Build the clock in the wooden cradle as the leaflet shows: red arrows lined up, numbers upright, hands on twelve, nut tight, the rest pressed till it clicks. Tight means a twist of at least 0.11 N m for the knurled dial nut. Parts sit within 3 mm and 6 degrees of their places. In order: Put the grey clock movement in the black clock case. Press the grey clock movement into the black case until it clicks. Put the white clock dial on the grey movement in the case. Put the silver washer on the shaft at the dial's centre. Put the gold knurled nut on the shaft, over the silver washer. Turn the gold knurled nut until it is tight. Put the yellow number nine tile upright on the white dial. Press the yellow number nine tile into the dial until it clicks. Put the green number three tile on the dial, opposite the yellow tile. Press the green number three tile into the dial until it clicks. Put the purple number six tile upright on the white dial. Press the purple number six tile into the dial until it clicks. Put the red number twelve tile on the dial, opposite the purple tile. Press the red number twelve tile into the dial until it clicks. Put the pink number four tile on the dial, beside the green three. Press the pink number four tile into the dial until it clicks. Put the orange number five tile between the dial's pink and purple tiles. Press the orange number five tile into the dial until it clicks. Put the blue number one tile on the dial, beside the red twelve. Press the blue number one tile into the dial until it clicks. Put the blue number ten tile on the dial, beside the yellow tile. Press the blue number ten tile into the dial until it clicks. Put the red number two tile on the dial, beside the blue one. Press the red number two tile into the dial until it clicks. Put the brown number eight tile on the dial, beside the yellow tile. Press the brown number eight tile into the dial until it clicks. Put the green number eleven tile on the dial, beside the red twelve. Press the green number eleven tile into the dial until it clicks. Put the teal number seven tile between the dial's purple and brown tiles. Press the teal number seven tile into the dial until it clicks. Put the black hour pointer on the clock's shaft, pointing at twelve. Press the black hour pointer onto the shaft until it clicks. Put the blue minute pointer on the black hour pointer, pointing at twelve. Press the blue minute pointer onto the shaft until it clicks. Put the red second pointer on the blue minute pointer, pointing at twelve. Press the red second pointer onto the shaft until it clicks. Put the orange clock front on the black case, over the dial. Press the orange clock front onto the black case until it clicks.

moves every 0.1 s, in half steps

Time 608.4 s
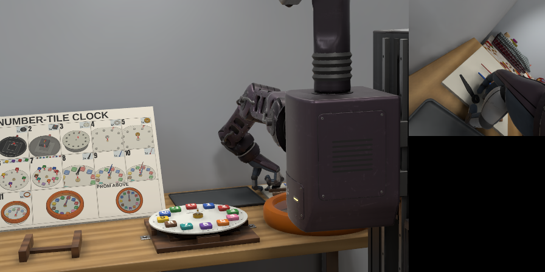C510 R539618718500600500598500518014t514521590i514558591m505537562r492534555l482533550e531547652

hold
Ri500495501
Rt500502500i500495500
R498502496i501495500
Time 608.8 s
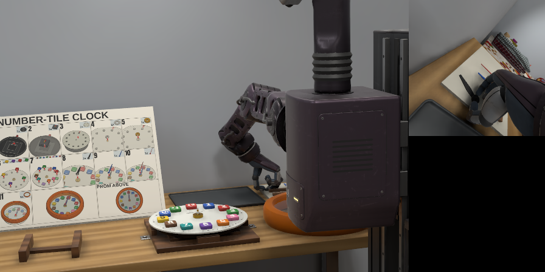C510 R539618718500600500598500518006t514526591i515552591m505537562r492534555l482533550e531547652

Rt500497500i501495500
Rt500498500i500499500
Rt500501499i500499499m500500499r500500499l501500499
R499496497m500500497r500500498l500500498
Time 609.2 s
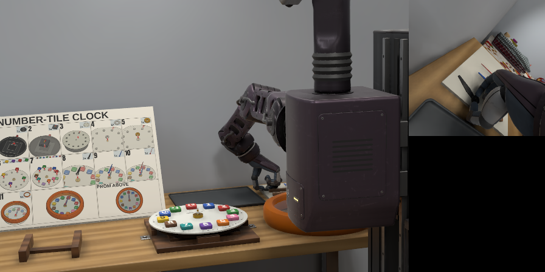C510 R539618718500600500598500518006t514525590i515550591m506537562r492534555l482533550e531547652

R500488496i500499500
R503472492502496501500i500498500m500500497r500500498l500500498
R504456486502488501500t500501500r500500498l500500498
R508444476501480498500t500502500i500497499
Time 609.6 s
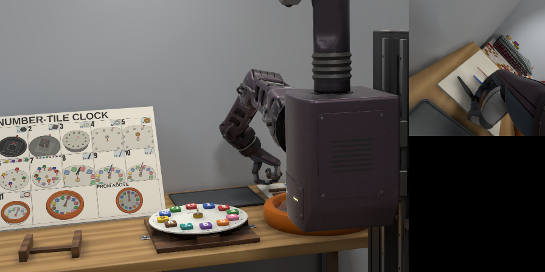C510 R539612717500600500597500524005t514526590i515550591m506537558r492534552l482533547e532539652

R511442467499476497500m500500499r500501498
R514454459500474500500
R517480454500474500500t500503499
R515506453498476499500
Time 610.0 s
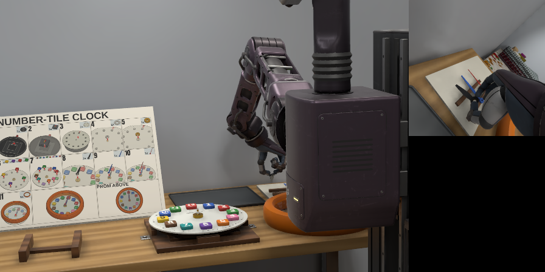C510 R543605709500600501591499541005t514526591i515549591m506537558r492535551l482533547e533519647

R514526459498478499500
R510530469500482500500
R507524478499488502500
R504514486
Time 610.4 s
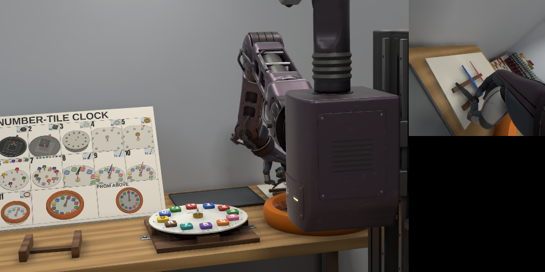C510 R545611703500600500586500551005t514526591i515549591m506537558r492535551l482533547e532516646

R503506492498498499500
hold
hold
hold
hold
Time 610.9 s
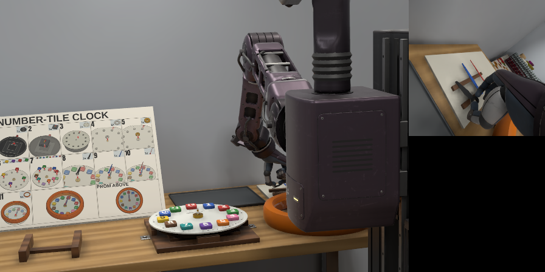C510 R545611703500600499585500552005t514526591i515549591m506537558r492535551l482533547e532516646

R502510501502504501500
R503522502502508501500
R503524502
R501518498
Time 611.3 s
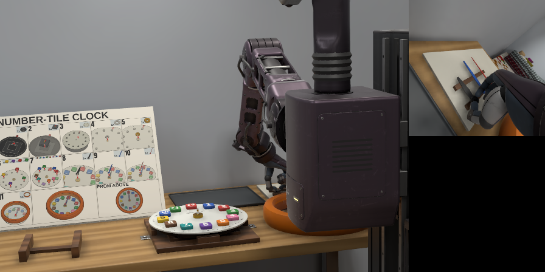C510 R545615704500600500587500549005t514526591i515549591m506537558r492535551l482533547e532520647

R499508497
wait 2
Rt500501500i500499500
Rt500500501i500499500
Rt500498500i500502500
Rt500495501i500505500
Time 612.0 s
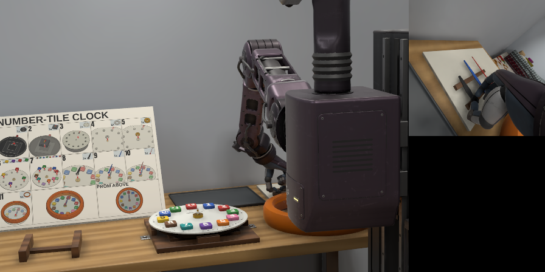C510 R545616703500600500587500549005t514525590i515549591m506537558r492535551l482533547e532520648

Rt500492501i499509500m500500501r500500501l500500501
Rt500496500m500500503r500499502
Rm500500504r500499503l501499502
Rl501499502
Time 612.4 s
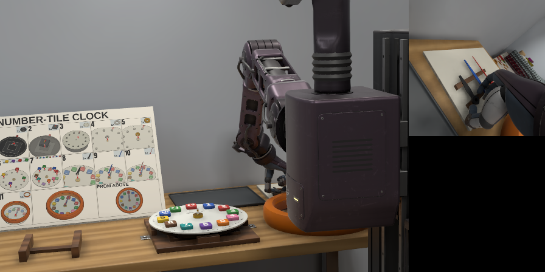C510 R545616703500600500587500549015t514520591i514558591m506537560r492534553l482533548e532520648

Rl500500501
Rm500500501r500500502l500500501
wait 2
R499482497
R499460497
